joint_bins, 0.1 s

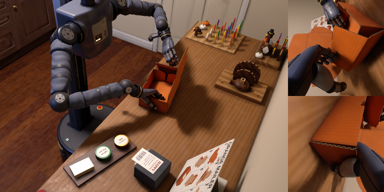R joints 50 51 -65 113 52 -40 -47, 557 -121 30, 71 -2 -70, -3 100 -6, 8, tips 15 44 124, 21 67 124, 4 65 125, -12 66 122, -27 89 109. L joints 44 62 -47 131 50 -48 -26, 509 166 132, 70 7 -71, -19 98 -9, 64, tips 15 -7 124, 21 -85 126, 4 -86 125, -12 -87 122, -27 -89 109. Torso joints 679. Base. Camera 999 -1115 1118, -34 65 -68, 86 51 6

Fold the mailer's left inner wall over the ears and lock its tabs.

128 128 128 128 128 128 128 0 128 128 128 128 128 128 128 128 128 128 128 128 128 128 128 128 120 126 126 122 126 131 173 128 128 128 128 127 128 128 128 128 128 128 128 128 128 128 128 128 128 128
